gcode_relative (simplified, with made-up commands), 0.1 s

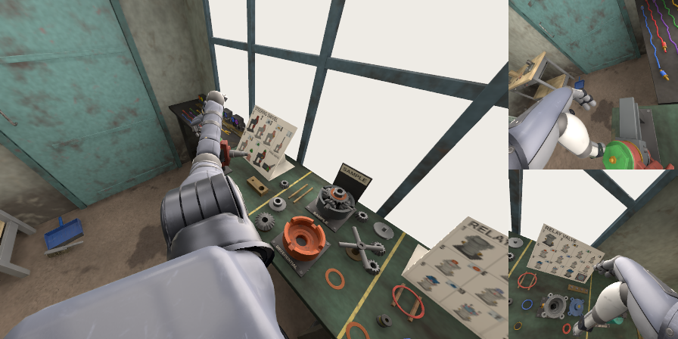R 499 -167 473, 0 0 -100, 100 0 0, 96, tips 15 -12 123, 21 106 124, 4 106 125, -13 107 122, -28 104 102. L 131 870 234, 0 0 -100, 72 -69 0, 68, tips 9 -6 124, 23 -89 125, 6 -89 125, -10 -41 66, -21 -39 59. Base. Head 68 43. Camera 80 77 695, 28 68 -68, 93 -38 0

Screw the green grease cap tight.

T2 G91 G1 X1.1 Y5.3 Z0.4 A0.0 B0.0 C0.0 S67.0
T2 M100 (thumb) 1.3 -0.3 0.3
